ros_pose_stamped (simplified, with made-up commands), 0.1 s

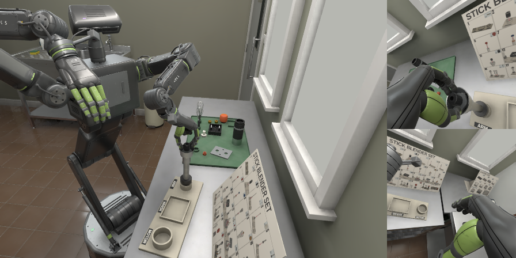R 392 -246 443, 0 0 -100, 100 0 0, 96, tips 15 -12 123, 21 106 124, 4 106 125, -13 107 122, -28 104 102. L 498 29 231, 0 0 -100, -46 -89 1, 29, tips 15 -25 124, 24 -68 125, 6 -69 125, -10 -40 66, -21 -39 59. Base. Camera 953 -516 721, -53 68 -51, 78 63 3
right_pose: {position: {x: 0.3920, y: -0.2461, z: 0.4425}, orientation: {x: -0.707, y: -0.707, z: 0.000, w: 0.001}}
right_gripper: {position: 0.0960}
right_thumb: {thumb_x: 0.0149, thumb_y: -0.0120, thumb_z: 0.1231}
right_index: {index_x: 0.0211, index_y: 0.1056, index_z: 0.1242}
right_middle: {middle_x: 0.0039, middle_y: 0.1063, middle_z: 0.1253}
right_ring: {ring_x: -0.0125, ring_y: 0.1067, ring_z: 0.1216}
right_little: {little_x: -0.0282, little_y: 0.1043, little_z: 0.1022}
left_pose: {position: {x: 0.4975, y: 0.0289, z: 0.2313}, orientation: {x: 0.971, y: -0.238, z: -0.001, w: 0.002}}
left_gripper: {position: 0.0286}
left_thumb: {thumb_x: 0.0146, thumb_y: -0.0249, thumb_z: 0.1238}
left_index: {index_x: 0.0235, index_y: -0.0682, index_z: 0.1249}
left_middle: {middle_x: 0.0062, middle_y: -0.0689, middle_z: 0.1251}
left_ring: {ring_x: -0.0097, ring_y: -0.0400, ring_z: 0.0662}
left_little: {little_x: -0.0211, little_y: -0.0390, little_z: 0.0594}
base: {forward: 0.0000, left: 0.0000, turn_left: 0.000}

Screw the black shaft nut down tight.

right_pose: {position: {x: 0.3920, y: -0.2458, z: 0.4427}, orientation: {x: -0.707, y: -0.707, z: 0.001, w: 0.001}}
left_pose: {position: {x: 0.4972, y: 0.0290, z: 0.2313}, orientation: {x: 0.994, y: -0.105, z: -0.003, w: -0.001}}
left_gripper: {position: 0.0246}
left_thumb: {thumb_x: 0.0151, thumb_y: -0.0274, thumb_z: 0.1238}
left_index: {index_x: 0.0235, index_y: -0.0672, index_z: 0.1249}
left_middle: {middle_x: 0.0062, middle_y: -0.0665, middle_z: 0.1251}
left_ring: {ring_x: -0.0098, ring_y: -0.0399, ring_z: 0.0655}
left_little: {little_x: -0.0212, little_y: -0.0394, little_z: 0.0589}
